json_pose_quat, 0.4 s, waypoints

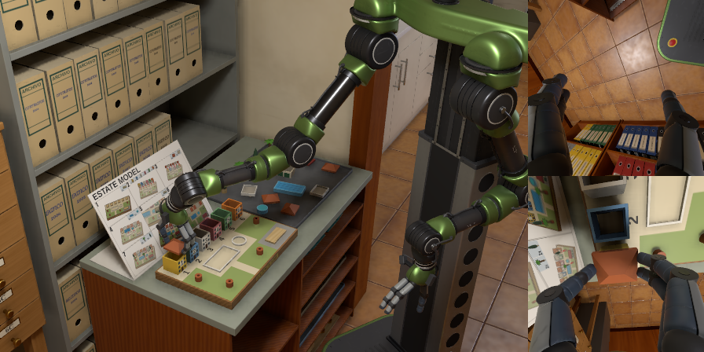R 716 -284 900, -1 0 -100, -48 87 0, 55, tips 0 -36 145, 12 36 147, -12 36 147. L 236 216 827, 43 0 -90, -90 1 -43, 126, tips 0 75 145, 12 -74 147, -12 -74 147. Base. Camera 1261 1211 2095, -42 -74 -52, -87 49 0
{"right": {"position": [0.716, -0.284, 0.900], "rotation": [0.004, 0.250, -0.968, 0.001], "gripper": 0.055, "thumb": [0.000, -0.036, 0.145], "index": [0.012, 0.036, 0.147], "middle": [-0.012, 0.036, 0.147]}, "left": {"position": [0.236, 0.216, 0.827], "rotation": [0.158, -0.688, 0.691, -0.156], "gripper": 0.126, "thumb": [0.000, 0.075, 0.145], "index": [0.012, -0.074, 0.147], "middle": [-0.012, -0.074, 0.147]}, "base": [0.000, 0.000, 0.000]}

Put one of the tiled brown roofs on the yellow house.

{"right": {"position": [0.728, -0.279, 0.887], "rotation": [-0.001, 0.263, -0.965, 0.001], "gripper": 0.040, "thumb": [0.000, -0.023, 0.143], "index": [0.012, 0.026, 0.146], "middle": [-0.012, 0.026, 0.146]}, "left": {"position": [0.235, 0.216, 0.828]}}
